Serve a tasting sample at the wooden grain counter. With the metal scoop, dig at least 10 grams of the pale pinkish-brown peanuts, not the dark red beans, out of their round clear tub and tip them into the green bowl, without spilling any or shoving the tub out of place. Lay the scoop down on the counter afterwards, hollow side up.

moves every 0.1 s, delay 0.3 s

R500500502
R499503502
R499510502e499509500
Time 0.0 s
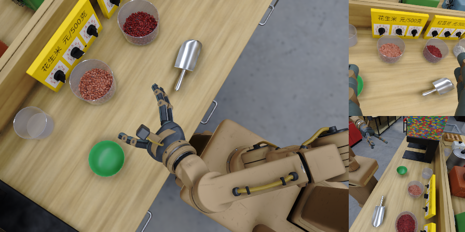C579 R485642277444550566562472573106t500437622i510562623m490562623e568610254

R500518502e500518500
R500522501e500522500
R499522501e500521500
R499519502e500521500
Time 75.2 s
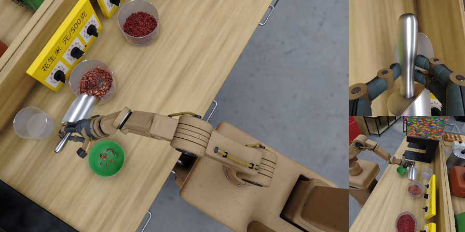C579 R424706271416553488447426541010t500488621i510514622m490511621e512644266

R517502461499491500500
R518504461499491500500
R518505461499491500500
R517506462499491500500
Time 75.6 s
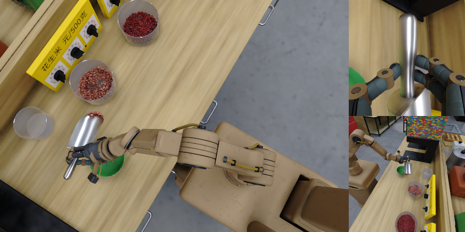C579 R431706253418553479443426535010t500488621i510514622m490511621e514639259

R516506463499492500500
R514506463500493500500
R513507465500494500500
R512507469499495500500
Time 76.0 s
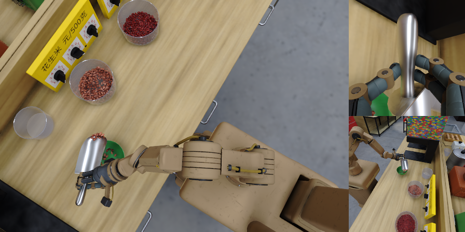C579 R438709235421553468439426527010t500488621i510514622m490511622e516637253

R509505476499496500500
R505502487
hold
R500500501
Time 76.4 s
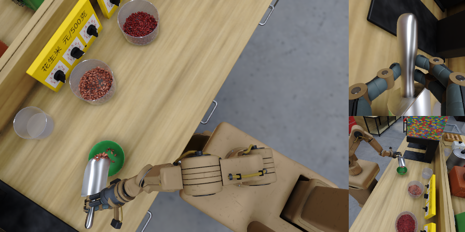C579 R444712220424553462437426523010t500488621i510514622m490511622e516637247

hold
hold
hold
R500494502495500499500
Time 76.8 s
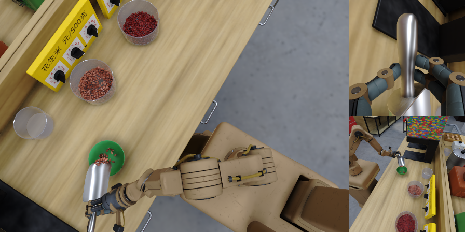C579 R444712218424553461437426522010t500488621i510514622m490511622e515637245

R500489503489500498500
R499486506485500497500
R498485507483500497500
R498485509482500497500
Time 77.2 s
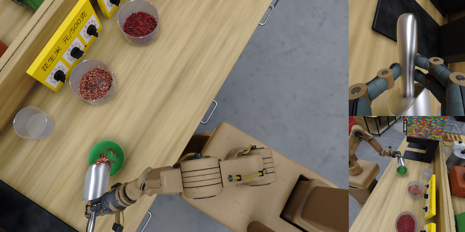C579 R444710218425550457436429528010t500488621i510514622m490511622e516637246

R498486510482500497500
R498487512482501497500
R497488513482501497500
R497488514482500497500i500478489m500483491
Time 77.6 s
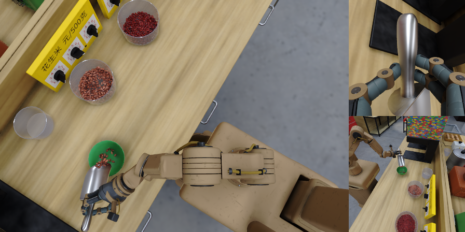C579 R444704221427542446433440544010t500488621i510514622m490511622e516637251

R497489516481500497500
R497489517481501497500
R498489518482501497500
R498490519482500498500
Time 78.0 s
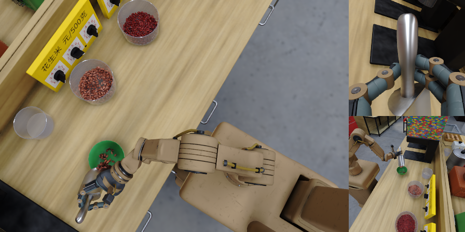C579 R442698227428526435431460560010t500488621i510514622m490511621e513639258

R497491520481500498500
R497493520481501497500
R497494521482501497500
R497496521482500497500
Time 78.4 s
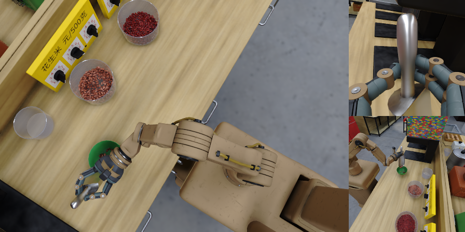C579 R441693235429510430430481569010t500488621i510514622m490511621e511644265

R498497521482500497500
R498499521482501497500
R497500521483501498500
R497500521484501498500
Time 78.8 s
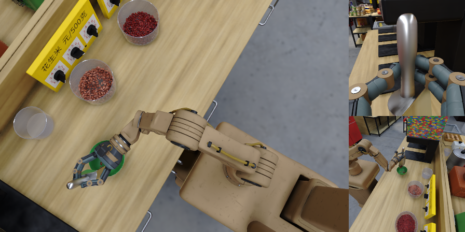C579 R440691243429496430430501571010t500488621i510514622m490511621e509649270

R498501520485500498500
R498502520486500498500
R497502519486501497500
R498503519485501497500
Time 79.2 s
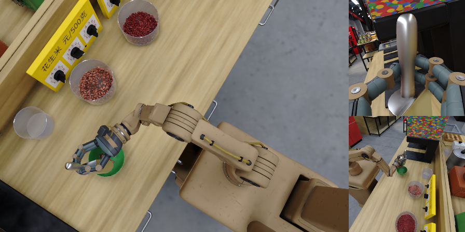C579 R439691252428480434431522569010t500488621i510514622m490511621e507657275

R498504518485501498500
R498506518486501498500
R498507518486500498500
R498507517485500497500
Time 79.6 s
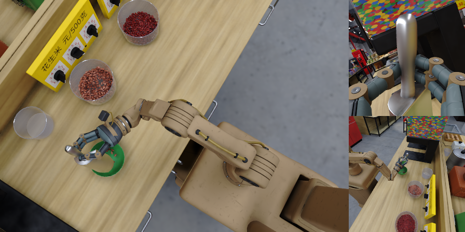C579 R438692260427469439432539562010t500488621i510514622m490511621e506665279

R498508516486501497500
R499507514488501498500
R499506511490501498500
R500504506494501499500
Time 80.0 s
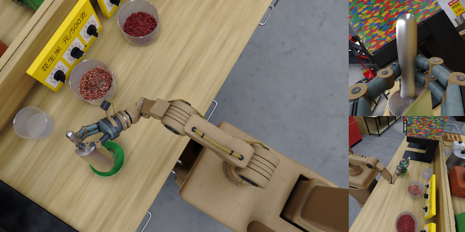C579 R437696268425458449434555551010t500488621i510514622m490511621e506676281

R500501503
hold
hold
hold
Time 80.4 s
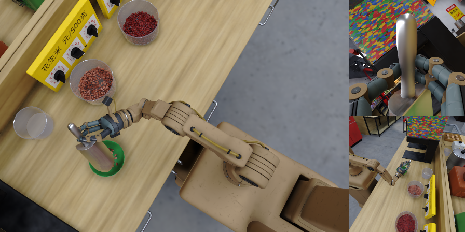C579 R437697271425454453435560546010t500488621i510514622m490511621e506680281

hold
R502491508500503500500
R502483516500506501500
R503480523500509502500
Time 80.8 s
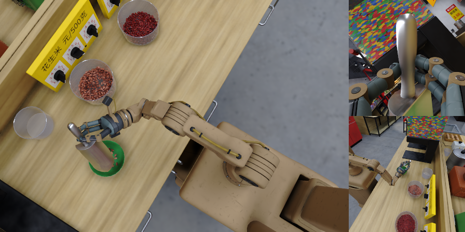C579 R437698271424454453435560546010t500488621i510514622m490511621e506680281

R503480527500512502500
R504485531500515503500
R505491533500516503500
R506495534501517503500
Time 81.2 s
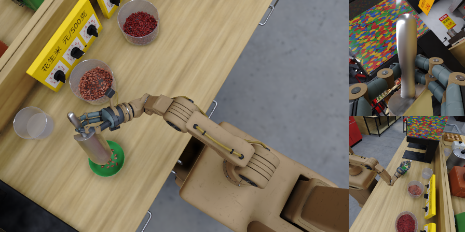C579 R438691279421453462439559553010t500488621i510514622m490511621e507675283

R506497534501517503500
R506498533500517504500
R506498531500518504500
R505498529500518503500
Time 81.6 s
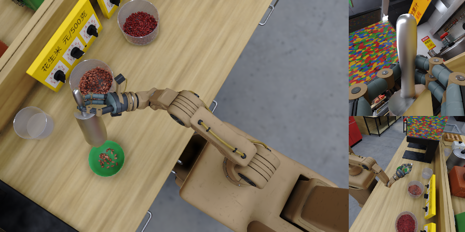C579 R440687294416450481452556568010t500488621i510514622m490511621e510671286

R505499528500518503500
R505499527500518503500
R504499526501518503500
R503501525501517503500i500479490
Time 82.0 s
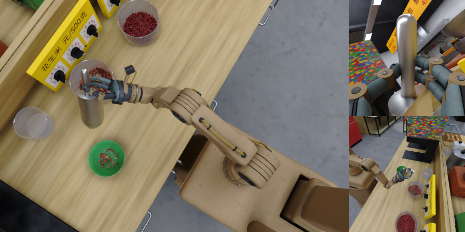C579 R443686309417445506471552580010t500488621i510514622m490511621e511672288

R502503524500516503500
R500505522500515503500
R499507521500513502500
R498509521500511502500
